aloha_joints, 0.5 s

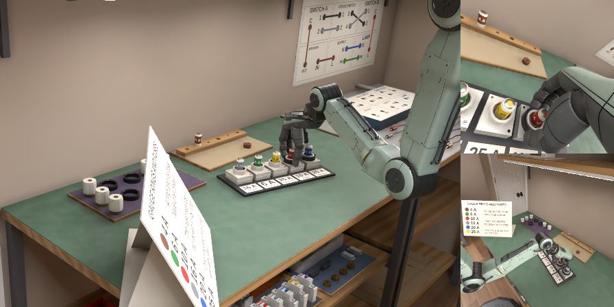R joints 29 0 111 -9 -74 14, 509 -250 49, 3 -1 -100, 73 -68 3, 39, tips 18 23 149, 31 81 149, 8 82 149, -13 52 67. Torso joints 725. Base. Camera -129 1282 723, 45 -81 -38, -86 -51 8
[0.505, 0.005, 1.943, -0.153, -1.294, 0.238, 0.34, 0.018, 0.023, 0.149, 0.031, 0.081, 0.149, 0.008, 0.082, 0.149, -0.013, 0.052, 0.067, 0.725, 0.000, 0.000, 0.000]

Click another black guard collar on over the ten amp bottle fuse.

[0.505, 0.011, 1.974, -0.153, -1.351, 0.229, 0.21, 0.025, 0.074, 0.130, 0.028, 0.057, 0.142, 0.007, 0.061, 0.141, -0.013, 0.052, 0.067, 0.724, 0.000, 0.000, 0.000]
